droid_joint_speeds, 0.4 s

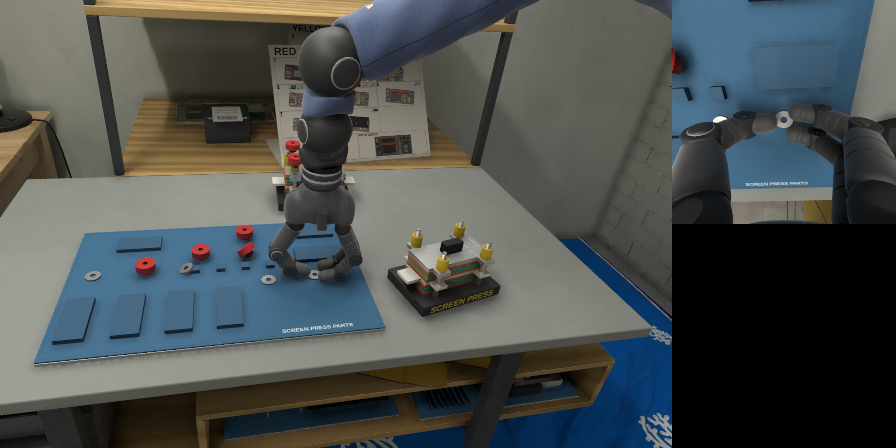R joints 105 28 -119 110 -65 4 -70, 701 -103 11, 0 0 -100, -50 -86 0, 11, tips 0 -20 159, 15 14 160, -15 14 160. Torso joints 634. Base. Camera 170 296 522, 66 -54 -52, -60 -80 7

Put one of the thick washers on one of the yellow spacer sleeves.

[0.01, 0.00, 0.01, 0.00, -0.01, 0.01, 0.00, 1.00, 0.000, 0.008, -0.003, 0.000, -0.004, -0.001, 0.000, -0.004, -0.001, 0.000, 0.000, 0.000, 0.000]
